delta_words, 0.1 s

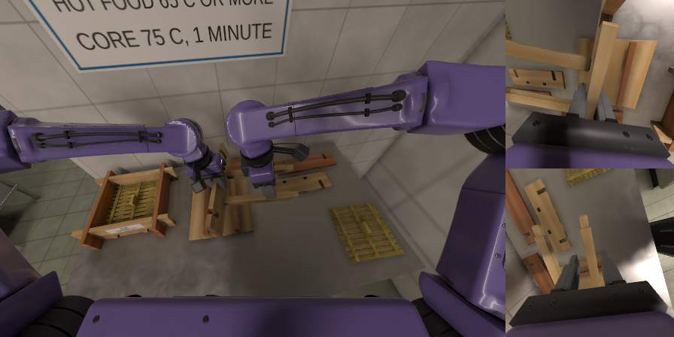R 46 387 244, 26 97 0, 0 0 -100, 40. L -102 452 287, 26 97 0, -97 26 0, 18. Base. Head 0 52. Camera 1494, 0 79 62, 100 0 0

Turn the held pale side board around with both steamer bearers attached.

R near 1 L left 41 up 1 near 1 tipaway 0 close 18 B500500500
